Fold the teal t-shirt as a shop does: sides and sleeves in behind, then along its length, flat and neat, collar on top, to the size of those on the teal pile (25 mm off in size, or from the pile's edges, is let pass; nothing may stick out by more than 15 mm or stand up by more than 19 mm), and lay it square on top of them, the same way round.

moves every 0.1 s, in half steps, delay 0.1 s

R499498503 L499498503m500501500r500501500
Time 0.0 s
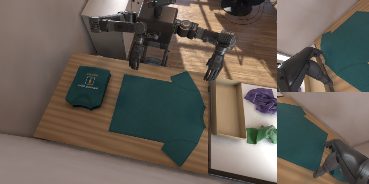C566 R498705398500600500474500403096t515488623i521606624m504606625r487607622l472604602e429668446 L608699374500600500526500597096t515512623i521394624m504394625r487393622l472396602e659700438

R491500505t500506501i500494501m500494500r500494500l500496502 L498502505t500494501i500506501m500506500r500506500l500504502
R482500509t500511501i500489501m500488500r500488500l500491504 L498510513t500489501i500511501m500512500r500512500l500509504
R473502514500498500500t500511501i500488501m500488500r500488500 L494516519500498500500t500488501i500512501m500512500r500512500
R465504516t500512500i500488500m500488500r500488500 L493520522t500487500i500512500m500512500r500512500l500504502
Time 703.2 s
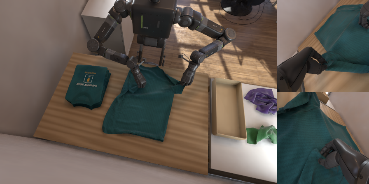C566 R504763384499600500559500420009t515534625i521559625m504556625r487554622l472558609e416707434 L579739374500600500543500590000t516462625i522448626m508451627r488453622l472451609e653694443

R496500505t500506500i500495500m500495500r500494500l500495500
Rt500506500i500495500m500495500l501495500
Rt500507500i500494500m500494500l501495500
R496500502t500508499i500494499
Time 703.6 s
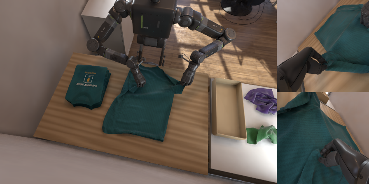C566 R504763385499600500559500420001t515537625i521554626m503552626r487547622l472552609e416707434 L579739374500600500543500590000t516462625i522448626m508451627r488453622l472451609e653694443

Ri500493498m501495499
Rt501519493i499490496m501493496
Rt503532486i498483493m502489494
Rt505542477i498478489m502486492
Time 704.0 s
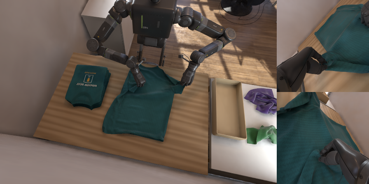C566 R503763385500600500559500420000t515538626i521553626m504550627r487547622l473549609e416707434 L579739374500600500543500590000t516462625i522448626m508451627r488453622l472451609e653694443

Rt505540478
Ri500477489
R498500501m503489493
Rt504538479
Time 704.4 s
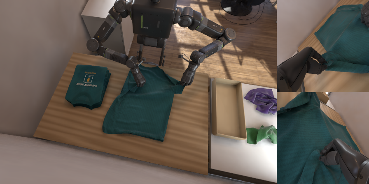C566 R503763385499600500559500420000t516541625i521553626m502548626r487547622l473549609e416707434 L579739374500600500543500590000t516462625i522448626m508451627r488453622l472451609e653694443

hold
R498498501
R498490501
R501478502500498500500
R503470501
R504464500499498498500
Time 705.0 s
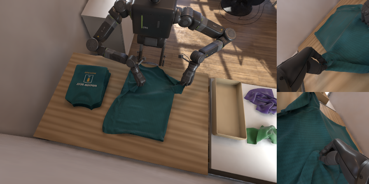C566 R504760385499600500560500420000t516541625i521553626m502548626r487547622l473549609e416705433 L579739374500600500543500590000t516462625i522448626m508451627r488453622l472451609e653694443

R508464502499496498500
R512464501
R519464501499496498500
R523466501499496498500
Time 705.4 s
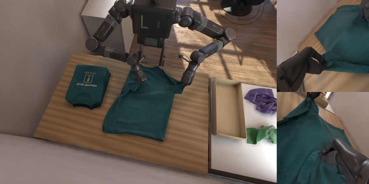C566 R506753385500600499562500421000t516541625i521553626m502548626r487547622l473549609e416703432 L579739374500600500543500590000t516462625i522448626m508451627r488453622l472451609e653694443

R526470502498494496500
R525476500
R525480500497496499500
R522484499
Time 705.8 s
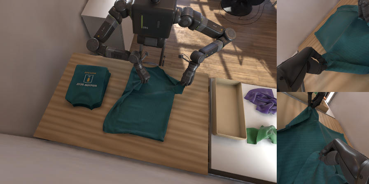C566 R512748385502600498564498423000t516541625i521553626m502548626r487547622l473549609e419701428 L579739374500600500543500590000t516462625i522448626m508451627r488453622l472451609e653694443

R512492501499498498500
hold
hold
R498498501
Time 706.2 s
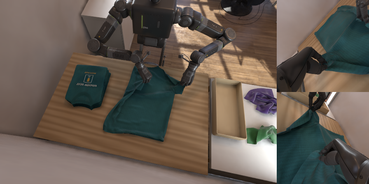C566 R514746385502600498565497424000t516541625i521553626m502548626r487547622l473549609e421701426 L579739374500600500543500590000t516462625i522448626m508451627r488453622l472451609e653694443

hold
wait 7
R501500502
R507504501501500502500 L496496500
R512510498505498504500 L494494501
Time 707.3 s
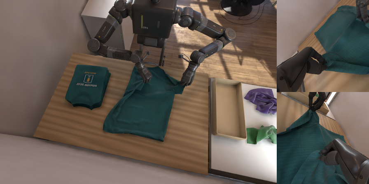C566 R515746385502600498565497424000t516541625i521553626m502548626r487547622l473549609e421701426 L579739374500600500543500590000t516462625i522448626m508451627r488453622l472451609e653694443

R520514494508498507500 L492490502500502500500
R524518494508498507500 L490490503
R527522495509496509500 L489490501500502500500
R526526493509496509500 L489488501
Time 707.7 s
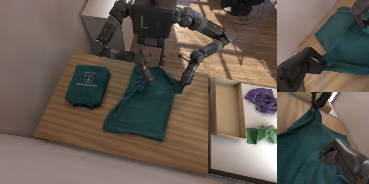C566 R519750384498600502566503425000t516541625i521553626m502548626r487547622l473549609e427701422 L578738374500600500544500590000t516462625i522448626m508451627r488453622l472451609e652695442

R526526493510498511500 L488488502500502500500
R524528494510498511500 L488488502
R521526493512498510500 L489488501500502500500
R517524493512498510500 L490490503500502500500
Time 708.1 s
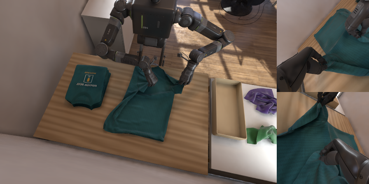C566 R524756383490599510567514428000t516541625i521553626m502548626r487547622l473549609e436702417 L576736374500600500545500589000t516462625i522448626m508451627r488453622l472451609e651697441

R513522495509498509500 L490492503
R511518499506498506500 L492492502
R506510499
hold
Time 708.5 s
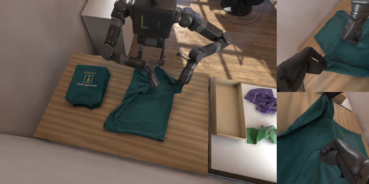C566 R527761382484597517567524430000t516541625i521554626m502548626r487547622l473549609e443702414 L574734375500600500546500589000t516462625i522448626m508451627r488453622l472451609e650698439

R498498501
hold
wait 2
R500500500t504537480i498477489m503490494
Rt502524488i499487494m502497497r499507501l498506501
